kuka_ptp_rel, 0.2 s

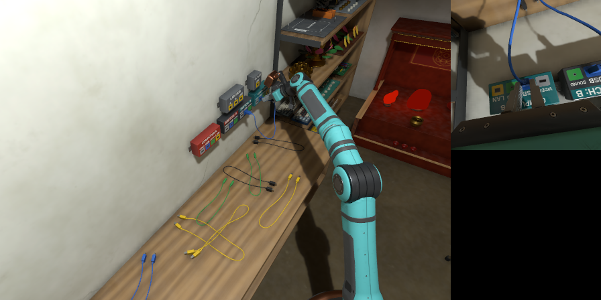R joints 40 29 61 44 57 -60, 907 -550 265, 79 8 -60, -11 99 0, 17. Camera 213 449 1037, 52 -51 -68, -73 -68 -6

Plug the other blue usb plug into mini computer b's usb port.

PTP_REL {A1 -0.32, A2 0.48, A3 -0.55, A4 0.00, A5 -0.23, A6 0.25}
GRIP(0.0)
